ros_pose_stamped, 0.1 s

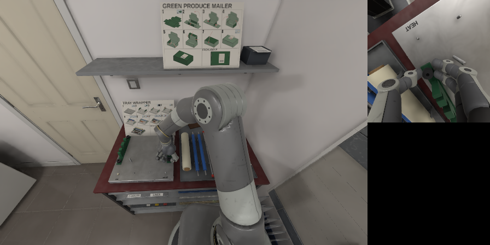R 439 310 69, -1 0 -100, 40 91 0, 26, tips 0 -27 175, 30 16 176, 0 22 177, -30 116 164. Base. Camera 22 165 816, 72 7 -69, 10 -99 0
pose: {position: {x: 0.4390, y: 0.3101, z: 0.0692}, orientation: {x: -0.206, y: -0.978, z: 0.000, w: 0.003}}
gripper: {position: 0.0265}
thumb: {thumb_x: 0.0000, thumb_y: -0.0274, thumb_z: 0.1752}
index: {index_x: 0.0303, index_y: 0.0163, index_z: 0.1757}
middle: {middle_x: 0.0000, middle_y: 0.0224, middle_z: 0.1770}
ring: {ring_x: -0.0303, ring_y: 0.1156, ring_z: 0.1644}
base: {forward: 0.0000, left: 0.0000, turn_left: 0.000}

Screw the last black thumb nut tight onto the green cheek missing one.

pose: {position: {x: 0.4384, y: 0.3098, z: 0.0689}, orientation: {x: 0.006, y: -1.000, z: 0.000, w: 0.001}}
gripper: {position: 0.0274}
thumb: {thumb_x: 0.0000, thumb_y: -0.0278, thumb_z: 0.1749}
index: {index_x: 0.0303, index_y: 0.0199, index_z: 0.1769}
middle: {middle_x: 0.0000, middle_y: 0.0227, middle_z: 0.1769}
ring: {ring_x: -0.0303, ring_y: 0.1208, ring_z: 0.1602}
